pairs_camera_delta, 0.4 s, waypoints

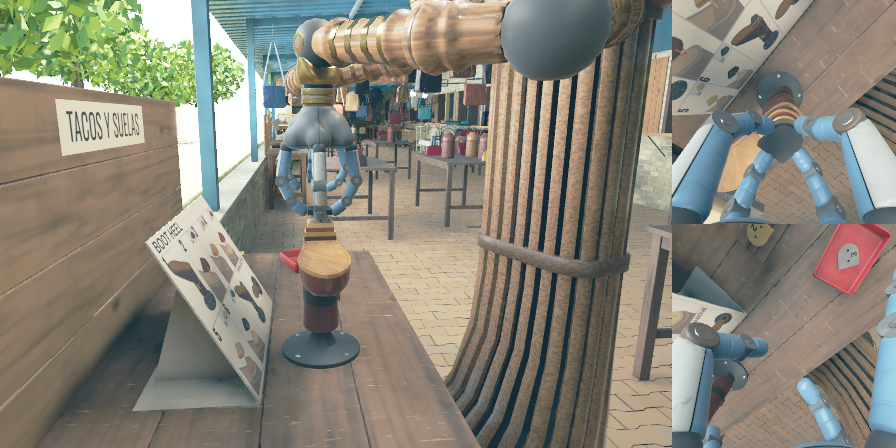R -57 -92 1181, -7 98 18, 99 5 10, 59, tips 0 -39 171, 145 0 158, 0 40 170, -145 0 158. L -30 -32 877, 0 98 22, -5 -22 97, 44, tips 0 31 177, 30 0 177, 0 -33 178, -29 0 178. Camera 433, 0 -98 -22

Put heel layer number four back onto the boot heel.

R: position x=+1 y=+1 z=-1 thumb thumb_x=+0 thumb_y=+0 thumb_z=-1 index index_x=+1 index_y=+0 index_z=-1 middle middle_x=+0 middle_y=+0 middle_z=+0 ring ring_x=+0 ring_y=+0 ring_z=+0 | L: position x=+2 y=+0 z=-1 grip=-15 thumb thumb_x=-1 thumb_y=-13 thumb_z=-7 index index_x=-11 index_y=-2 index_z=-5 middle middle_x=+0 middle_y=+24 middle_z=-12 ring ring_x=+13 ring_y=-2 ring_z=-6
